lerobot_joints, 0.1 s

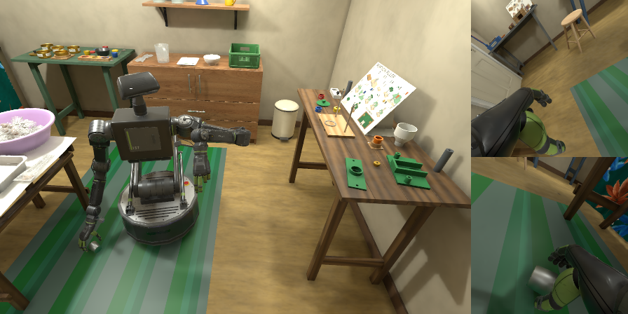R joints -23 15 10 54 29 1 20, 186 -418 57, 12 16 -98, 73 -68 -2, 77, tips 15 1 125, 21 93 126, 4 93 125, -13 94 122, -27 92 108. L joints 68 71 -45 134 72 -91 52, 395 263 672, 0 1 -100, -100 8 0, 79, tips 15 1 124, 24 -94 125, 7 -94 125, -10 -40 66, -22 -39 59. Torso joints 21. Base. Camera 1278 240 1476, -79 17 -60, 19 98 3
{"right_j1.pos": -23.0, "right_j2.pos": 14.8, "right_j3.pos": 9.6, "right_j4.pos": 54.1, "right_j5.pos": 29.0, "right_j6.pos": 0.7, "right_j7.pos": 20.0, "right_grip.pos": 80, "right_thumb_x.pos": 15.2, "right_thumb_y.pos": 0.9, "right_thumb_z.pos": 124.7, "right_index_x.pos": 21.3, "right_index_y.pos": 93.0, "right_index_z.pos": 125.5, "right_middle_x.pos": 4.1, "right_middle_y.pos": 92.8, "right_middle_z.pos": 125.4, "right_ring_x.pos": -12.7, "right_ring_y.pos": 93.6, "right_ring_z.pos": 121.5, "right_little_x.pos": -27.0, "right_little_y.pos": 92.5, "right_little_z.pos": 107.9, "left_j1.pos": 68.3, "left_j2.pos": 71.3, "left_j3.pos": -44.8, "left_j4.pos": 134.4, "left_j5.pos": 71.7, "left_j6.pos": -90.7, "left_j7.pos": 51.6, "left_grip.pos": 83, "left_thumb_x.pos": 14.7, "left_thumb_y.pos": 0.5, "left_thumb_z.pos": 124.2, "left_index_x.pos": 24.1, "left_index_y.pos": -93.7, "left_index_z.pos": 125.5, "left_middle_x.pos": 6.6, "left_middle_y.pos": -94.1, "left_middle_z.pos": 125.0, "left_ring_x.pos": -9.8, "left_ring_y.pos": -40.2, "left_ring_z.pos": 65.8, "left_little_x.pos": -21.6, "left_little_y.pos": -39.5, "left_little_z.pos": 59.5, "t1.pos": 21.3, "forward.pos": 0.0, "left.pos": 0.0, "turn_left.pos": 0.0}

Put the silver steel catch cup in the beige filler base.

{"right_j1.pos": -18.0, "right_j2.pos": 16.8, "right_j3.pos": 3.3, "right_j4.pos": 43.4, "right_j5.pos": 30.4, "right_j6.pos": 6.9, "right_j7.pos": 22.4, "right_grip.pos": 76, "right_thumb_x.pos": 15.2, "right_thumb_y.pos": 3.9, "right_thumb_z.pos": 124.7, "right_index_x.pos": 21.3, "right_index_y.pos": 91.0, "right_index_z.pos": 125.5, "right_middle_x.pos": 4.1, "right_middle_y.pos": 90.8, "right_middle_z.pos": 125.5, "right_ring_x.pos": -12.7, "right_ring_y.pos": 92.8, "right_ring_z.pos": 121.5, "right_little_x.pos": -28.1, "right_little_y.pos": 95.4, "right_little_z.pos": 107.2, "left_j1.pos": 68.3, "left_j2.pos": 71.3, "left_j3.pos": -44.8, "left_j4.pos": 134.4, "left_j5.pos": 71.7, "left_j6.pos": -90.8, "left_j7.pos": 51.6, "left_grip.pos": 83, "left_thumb_x.pos": 14.8, "left_thumb_y.pos": 0.3, "left_thumb_z.pos": 124.2, "left_index_x.pos": 24.0, "left_index_y.pos": -93.2, "left_index_z.pos": 125.4, "left_middle_x.pos": 5.8, "left_middle_y.pos": -93.7, "left_middle_z.pos": 125.0, "left_ring_x.pos": -9.9, "left_ring_y.pos": -40.2, "left_ring_z.pos": 65.1, "left_little_x.pos": -21.4, "left_little_y.pos": -39.5, "left_little_z.pos": 59.5, "t1.pos": 21.3, "forward.pos": 0.0, "left.pos": 0.0, "turn_left.pos": 0.0}
